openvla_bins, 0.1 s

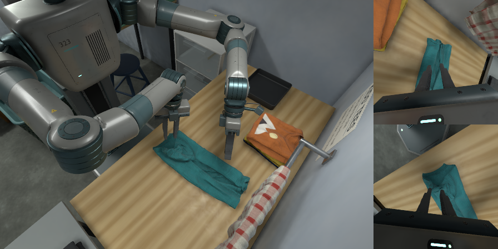R -68 44 836, -9 71 70, 96 -12 24, 28. L 160 113 785, -2 89 46, -17 45 -88, 28. Base. Camera 1608, 0 -57 -82

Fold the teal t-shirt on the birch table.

123 129 126 130 137 132 56 123 119 131 131 120 123 55 128 128 128
